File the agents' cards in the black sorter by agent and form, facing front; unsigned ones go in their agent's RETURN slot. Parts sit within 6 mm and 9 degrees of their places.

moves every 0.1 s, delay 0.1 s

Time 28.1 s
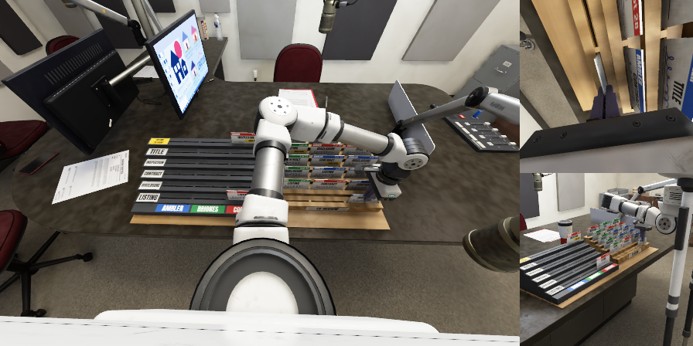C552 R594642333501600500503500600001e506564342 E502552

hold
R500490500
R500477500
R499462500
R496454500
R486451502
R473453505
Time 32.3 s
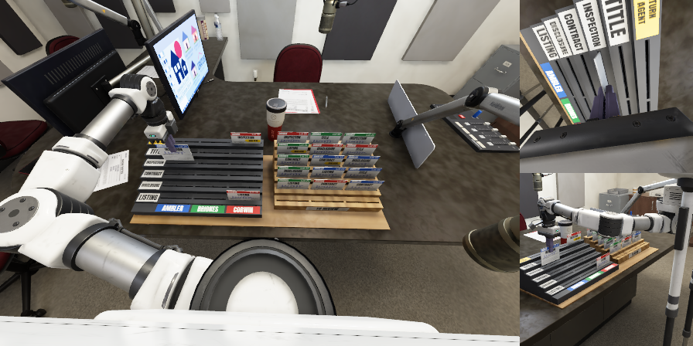C552 R417618370501600500503500600001e412567280 E502552

hold
hold
R500503499
R500507499
R500509499
R500508500
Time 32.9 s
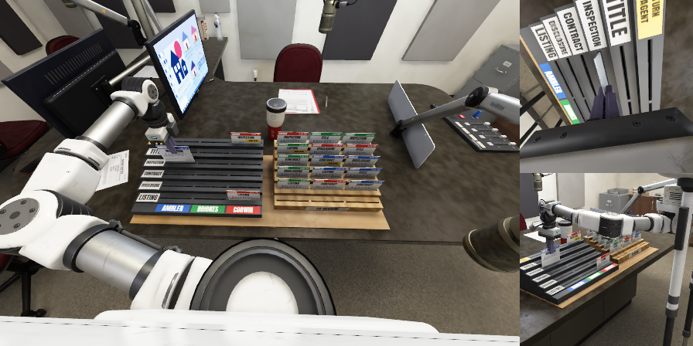C552 R417620370501600500503500600001e412568280 E502552

R500509500
R500511500
R500513500
R500514500
R500513500
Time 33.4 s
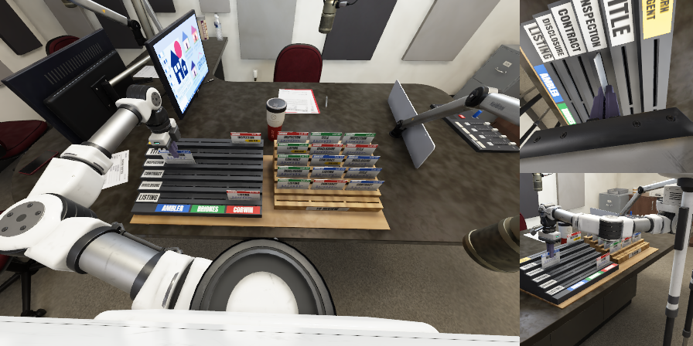C552 R417626370501600500503500600001e412571280 E502552

R500510500
hold
hold
R500501500499500500525
R500502500
hold
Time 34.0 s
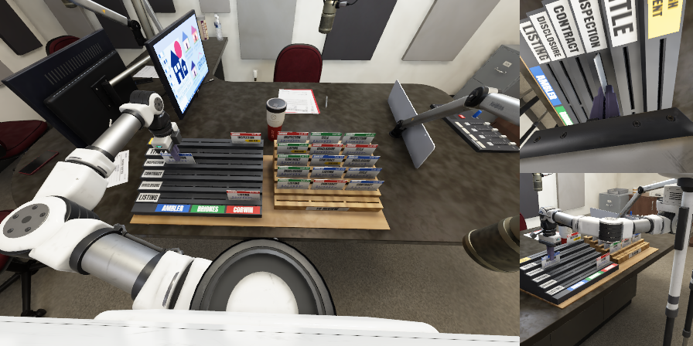C552 R417629370501600500503500600001e412572280 E502552

hold
hold
hold
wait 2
R500490500
R501479500e501493501
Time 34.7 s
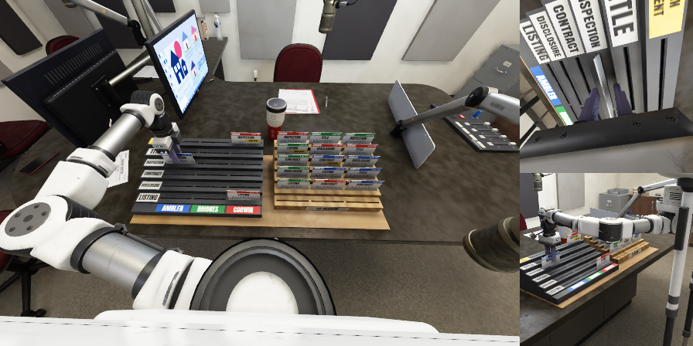C552 R417629370501600499503501600026e412572280 E502552

R501465500
R505459499
R516459496
R530468493
R543481490
